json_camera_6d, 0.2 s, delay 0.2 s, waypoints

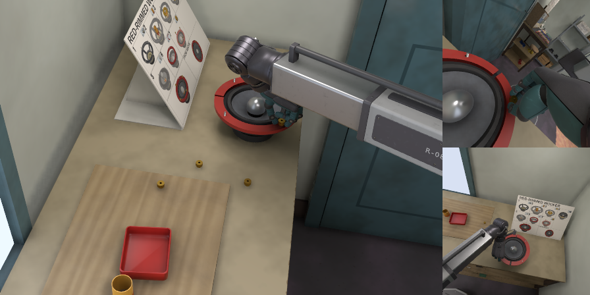R 152 -69 1444, -5 72 70, 100 3 4, 14, tips 15 32 122, 24 60 122, 6 61 123, -8 31 78, -18 32 70. Base. Camera 1059, 7 -72 -70
{"arm": {"position": [0.152, -0.069, 1.444], "rotation": [-0.008, -0.698, 0.716, 0.999, 0.032, 0.042], "gripper": 0.014, "thumb": [0.015, 0.032, 0.122], "index": [0.024, 0.060, 0.122], "middle": [0.006, 0.061, 0.123], "ring": [-0.008, 0.031, 0.078], "little": [-0.018, 0.032, 0.070]}, "base": [0.000, 0.000, 0.000]}

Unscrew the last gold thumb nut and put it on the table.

{"arm": {"position": [0.151, -0.070, 1.445], "rotation": [-0.190, -0.692, 0.696, 0.980, -0.090, 0.178], "gripper": 0.000, "thumb": [0.017, 0.045, 0.119], "index": [0.023, 0.053, 0.121], "middle": [0.006, 0.059, 0.121], "ring": [-0.008, 0.030, 0.072], "little": [-0.016, 0.031, 0.064]}, "base": [0.000, 0.000, 0.000]}
